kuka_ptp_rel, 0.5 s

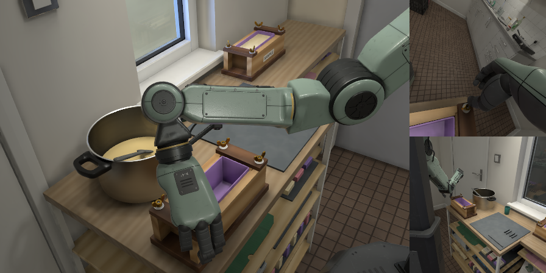R joints 5 41 59 37 -105 -93, 679 59 132, -1 0 -100, -11 99 0, 34, tips 25 29 149, 30 82 150, 8 83 149, -13 48 80. Torso joints 682. Base. Camera 757 498 703, -17 -78 -60, -97 24 -4

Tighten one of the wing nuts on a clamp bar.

PTP_REL {A1 1.64, A2 5.39, A3 -10.19, A4 -2.25, A5 -3.31, A6 -13.15}
GRIP(31.4)
SET_thumb({thumb_x -4.0, thumb_y -0.6, thumb_z -0.1})
SET_base({forward -0.2, left 0.0, turn_left 0.04})
